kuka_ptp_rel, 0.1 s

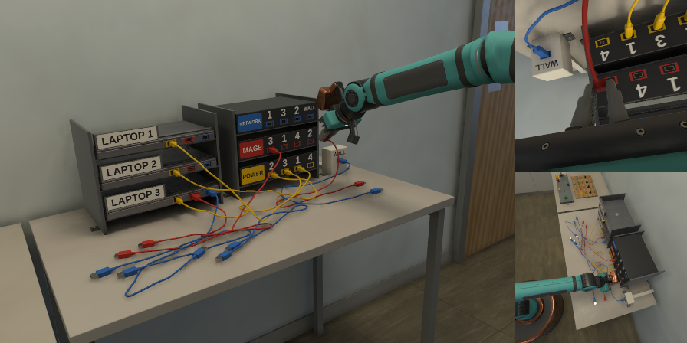R joints -7 0 106 -4 23 5, 815 84 164, 77 6 -63, -9 100 -1, 16. Camera -329 789 471, 88 -37 -30, -40 -92 -5

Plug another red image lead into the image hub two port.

PTP_REL {A1 0.22, A2 0.34, A3 -0.12, A4 2.08, A5 -0.29, A6 -2.15}
GRIP(0.0)
